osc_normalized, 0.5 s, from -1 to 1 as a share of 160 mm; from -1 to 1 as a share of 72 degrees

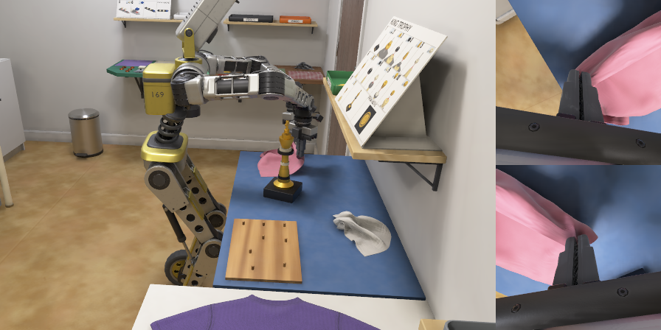R 475 -96 85, 0 0 -100, 72 -69 0, 2. L 478 62 87, 10 -10 -99, -70 -72 0, 1. Base. Camera 204 -1715 751, 4 91 -41, 100 -3 2

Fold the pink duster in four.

[-0.258, -0.005, 0.295, 0.000, 0.000, 0.000, 1.00, -0.255, -0.008, 0.288, 0.000, 0.007, 0.000, 1.00, 0.000, 0.000, 0.000]
